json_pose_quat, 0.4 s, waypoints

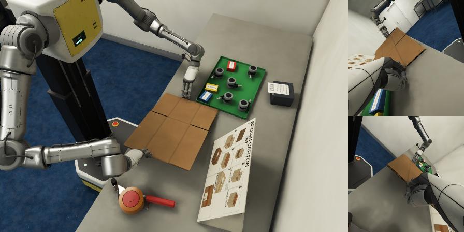R 488 -291 899, 14 1 -99, -2 100 1, 19, tips 25 79 112, 25 114 133, 6 114 136, -12 118 130. L 473 319 783, 14 -15 -98, -2 99 -15, 20, tips 25 -79 112, 25 -115 132, 6 -115 134, -12 -121 129. Base. Camera 871 -699 1992, -26 54 -80, 90 43 -1
{"right": {"position": [0.488, -0.291, 0.899], "rotation": [0.071, -0.008, 0.997, 0.006], "gripper": 0.019, "thumb": [0.025, 0.079, 0.112], "index": [0.025, 0.114, 0.133], "middle": [0.006, 0.114, 0.136], "ring": [-0.012, 0.118, 0.130]}, "left": {"position": [0.473, 0.319, 0.783], "rotation": [0.071, -0.017, 0.995, -0.075], "gripper": 0.020, "thumb": [0.025, -0.079, 0.112], "index": [0.025, -0.115, 0.132], "middle": [0.006, -0.115, 0.134], "ring": [-0.012, -0.121, 0.129]}, "base": [0.000, 0.000, 0.000]}

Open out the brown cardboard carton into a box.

{"right": {"position": [0.487, -0.262, 0.928], "rotation": [0.070, -0.013, 0.997, -0.013], "gripper": 0.036, "thumb": [0.025, 0.079, 0.111], "index": [0.024, 0.130, 0.127], "middle": [0.009, 0.131, 0.131], "ring": [-0.014, 0.133, 0.123]}, "left": {"position": [0.474, 0.307, 0.777], "rotation": [0.068, -0.015, 0.995, -0.067], "gripper": 0.035, "thumb": [0.026, -0.079, 0.111], "index": [0.024, -0.128, 0.127], "middle": [0.009, -0.134, 0.129]}}
